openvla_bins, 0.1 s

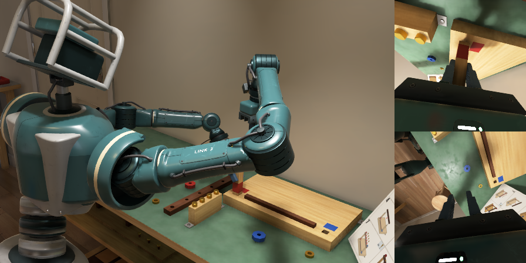R 164 33 1111, -2 93 36, 83 -18 52, 29. L 138 155 1430, 43 90 -8, 67 -26 69, 25. Base. Camera 764, 2 -93 -36

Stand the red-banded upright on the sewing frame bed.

128 128 128 128 128 128 67 128 128 128 128 128 128 91 128 128 128
